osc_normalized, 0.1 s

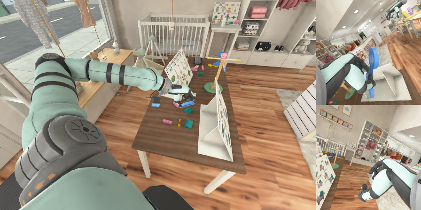R 483 -237 439, 37 45 -81, 92 -7 38, 22, tips 13 15 90, 14 63 91, 6 36 62. L 433 217 364, 15 -40 -90, -75 55 -37, 0, tips 14 -28 90, 16 -45 92, 5 -37 56. Base. Head 42 44. Camera 79 52 750, 50 48 -72, 67 -74 -3

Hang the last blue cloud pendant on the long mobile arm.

[-0.006, 0.017, 0.006, -0.005, -0.002, 0.000, 0.44, 0.000, 0.000, 0.000, 0.000, 0.000, 0.000, 0.000, 0.000, 0.000, -0.006, 0.016, -0.001, -0.005, -0.002, 0.000, 1.00, 0.000, 0.000, 0.000, 0.000, 0.000, 0.000, 0.000, 0.000, 0.000, 0.017, -0.042, 0.017, 0.000, 0.000]
